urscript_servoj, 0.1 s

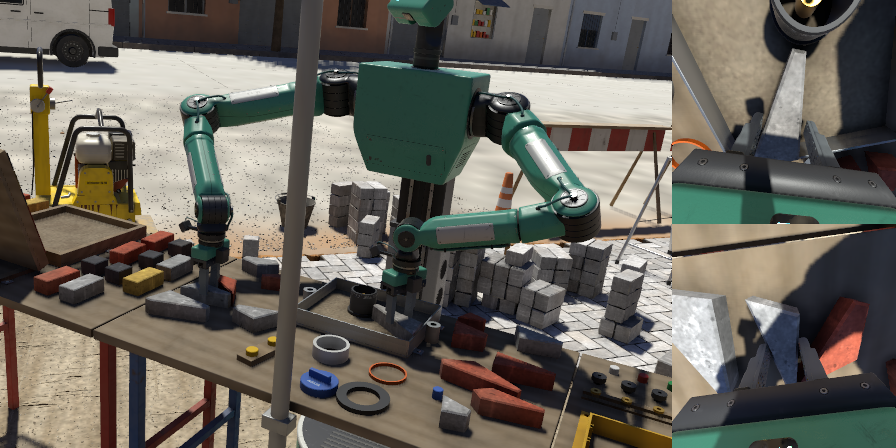R joints 70 53 -104 95 -106 62 -47, 549 -338 42, 0 -1 -100, -100 -7 0, 38. L joints 64 39 -102 115 -122 74 -32, 429 139 56, 0 0 -100, -91 41 0, 53. Torso joints 810. Base. Camera 1891 610 748, -87 -39 -30, -44 89 9
servoj([1.2275, 0.9307, -1.8090, 1.6526, -1.8561, 1.0897, -0.8182]) # right
rq_move(167) # right
servoj([1.1157, 0.6829, -1.7734, 2.0007, -2.1227, 1.2998, -0.5551]) # left
rq_move(132) # left
set_torso([0.810])
set_base([0.000, 0.000, 0.0000])

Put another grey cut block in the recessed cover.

servoj([1.2321, 0.9344, -1.8073, 1.6604, -1.8578, 1.0938, -0.8155]) # right
rq_move(192) # right
servoj([1.1189, 0.6849, -1.7722, 2.0049, -2.1199, 1.3033, -0.5551]) # left
rq_move(113) # left
set_base([0.000, 0.000, -0.0003])
